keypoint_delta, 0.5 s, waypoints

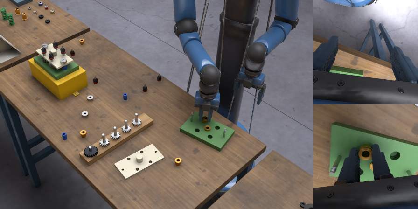R 199 1168 1174, 0 100 0, 98 0 -17, 25. L 378 1119 1250, 0 100 0, 84 0 -55, 94. Base. Camera 1215, 0 68 73, 100 0 0

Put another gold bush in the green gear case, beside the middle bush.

R499513500526499494477499504 L500500500 B500500500
